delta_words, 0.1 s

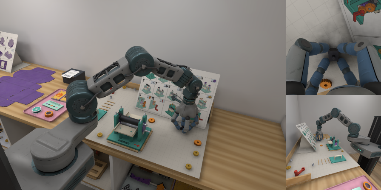R 245 677 795, 0 100 0, 100 0 -8, 33, tips 0 -26 157, 25 0 157, 0 26 157, -25 0 157. Base. Camera 711, 2 52 85, 100 -5 0

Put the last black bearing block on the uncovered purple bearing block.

R up 4 close 15t500507497i490500495m500490496r510500495 B500500500
